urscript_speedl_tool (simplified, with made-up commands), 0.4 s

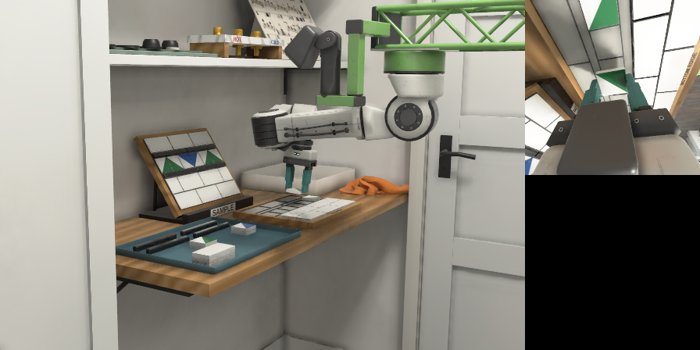R 111 363 2011, -10 99 -3, 85 7 -53, 48. Base. Camera 438, 0 16 99, 100 -1 0

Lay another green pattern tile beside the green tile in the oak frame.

speedl(in_tool([0.109, -0.002, 0.034, 0.01, -0.01, -0.01]), a=5)
rq_move(151)
set_base([0.000, 0.000, 0.000])
